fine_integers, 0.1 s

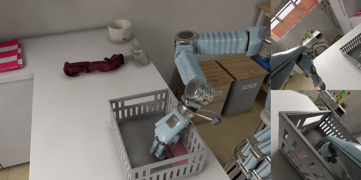R 545 -39 837, -29 -10 -95, 94 17 -31, 24, tips 16 69 127, 26 109 128, 7 109 127, -9 63 72, -20 61 63. L 495 245 1175, 0 0 -100, -100 0 0, 108, tips 16 -23 126, 25 -155 127, 6 -155 127, -11 -156 122, -28 -156 103. Camera 805 397 1523, -23 -73 -64, -95 30 0
54550,-3872,83730,-18791,-22759,4053,2400,1633,6867,12664,2552,10926,12751,652,10907,12713,-946,6335,7155,-2040,6099,6251,49526,24549,117499,22204,-22184,-34,10800,1612,-2269,12630,2484,-15521,12733,648,-15516,12728,-1134,-15587,12243,-2794,-15577,10307

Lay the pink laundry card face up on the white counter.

54294,-3854,83588,-18765,-22743,4112,2389,1622,6859,12664,2563,10885,12740,649,10881,12706,-954,6326,7149,-2001,6135,6193,49545,24543,117491,22206,-22186,-37,10800,1612,-2269,12630,2484,-15521,12733,648,-15516,12728,-1134,-15587,12243,-2794,-15577,10307
